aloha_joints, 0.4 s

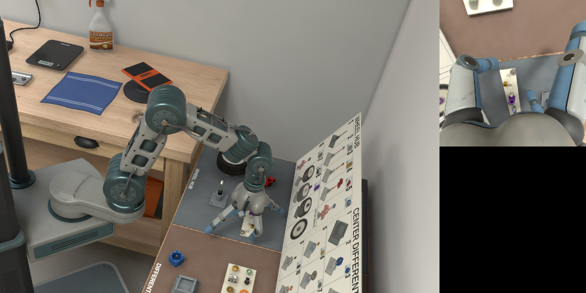R joints 47 -17 14 110 0 56 -114, 482 -297 48, 0 -1 -100, 10 99 -1, 87, tips 0 -50 157, 124 0 138, 0 56 158, -124 0 138. Torso joints 536. Base. Camera -200 -1043 1143, 46 63 -63, 86 -50 12
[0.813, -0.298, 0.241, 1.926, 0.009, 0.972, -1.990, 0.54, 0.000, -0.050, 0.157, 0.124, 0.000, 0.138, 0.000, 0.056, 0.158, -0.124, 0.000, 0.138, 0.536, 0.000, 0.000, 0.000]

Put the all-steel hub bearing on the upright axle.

[0.814, -0.299, 0.249, 1.936, 0.008, 0.954, -1.989, 0.32, 0.000, -0.031, 0.128, 0.124, 0.000, 0.138, 0.000, 0.037, 0.136, -0.124, 0.000, 0.139, 0.536, 0.000, 0.000, 0.000]
